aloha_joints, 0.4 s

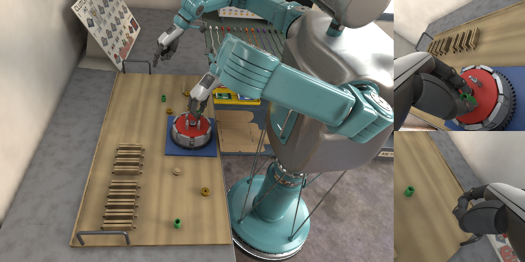R joints 95 65 -83 110 76 -58 23, 537 -270 969, 0 1 -100, 90 43 0, 0, tips 33 78 95, 29 110 122, 5 40 64. L joints 121 2 -108 109 86 -97 148, 428 21 964, -1 -3 -100, -70 -71 3, 9, tips 16 -34 125, 25 -58 126, 6 -58 125. Torso joints 262. Base. Camera 508 676 1552, -8 -69 -72, -100 4 8
[2.106, 0.039, -1.889, 1.899, 1.501, -1.695, 2.588, 0.09, 0.016, -0.034, 0.125, 0.025, -0.058, 0.126, 0.006, -0.058, 0.125, 1.650, 1.142, -1.451, 1.919, 1.320, -1.011, 0.398, 0.00, 0.033, 0.078, 0.095, 0.029, 0.110, 0.122, 0.005, 0.040, 0.064, 0.262, 0.000, 0.000, 0.000]

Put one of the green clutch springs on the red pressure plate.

[2.080, 0.031, -1.911, 1.899, 1.473, -1.681, 2.605, 0.07, 0.016, -0.034, 0.125, 0.025, -0.058, 0.126, 0.006, -0.058, 0.125, 1.651, 1.142, -1.451, 1.919, 1.320, -1.011, 0.398, 0.00, 0.033, 0.079, 0.095, 0.029, 0.109, 0.122, 0.005, 0.040, 0.064, 0.262, 0.000, 0.000, 0.000]
